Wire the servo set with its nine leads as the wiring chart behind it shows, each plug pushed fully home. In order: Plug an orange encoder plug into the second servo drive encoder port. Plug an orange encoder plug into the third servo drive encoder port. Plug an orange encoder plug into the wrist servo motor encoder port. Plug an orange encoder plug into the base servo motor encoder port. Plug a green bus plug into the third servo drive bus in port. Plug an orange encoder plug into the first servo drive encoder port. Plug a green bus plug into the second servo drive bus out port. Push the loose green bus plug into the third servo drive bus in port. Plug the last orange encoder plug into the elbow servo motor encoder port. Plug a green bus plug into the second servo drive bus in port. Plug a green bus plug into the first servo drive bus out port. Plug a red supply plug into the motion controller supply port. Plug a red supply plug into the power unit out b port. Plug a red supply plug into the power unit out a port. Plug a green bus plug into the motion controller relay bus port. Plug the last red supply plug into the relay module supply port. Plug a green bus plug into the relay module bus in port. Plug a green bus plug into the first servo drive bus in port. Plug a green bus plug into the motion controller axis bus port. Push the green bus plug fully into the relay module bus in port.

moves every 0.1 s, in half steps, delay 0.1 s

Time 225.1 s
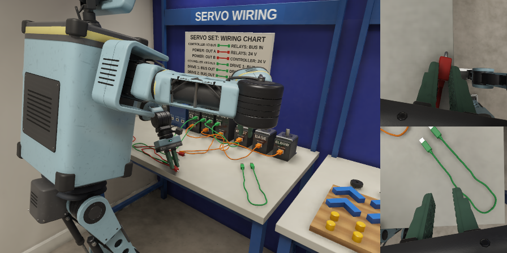C520 R556591474516595527586500448025e539536382 L489636491531587461421500438015e420563564

L497464503
hold
hold
hold
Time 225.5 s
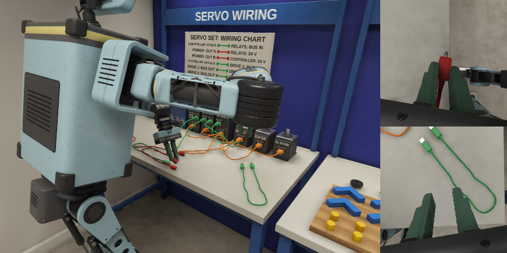C520 R556591474516595527586500448025e539536382 L489628492531587461421500438015e420559566

L496484524498490499500
L489466551498480499500e465476537
L485450577499472497500e446466550
L481440591497466497500e430464553
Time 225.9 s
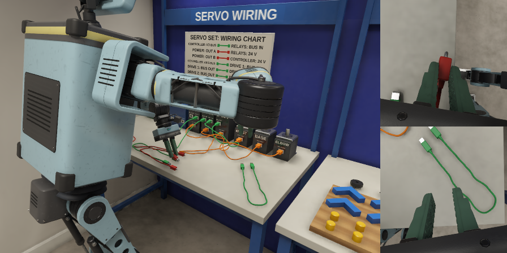C520 R556591474516595527586500448025e539536382 L488624497534586463426500433015e416557570

L480436599497464497500
L480436599496462499500
L481438601498462499500
L481442603499462497500
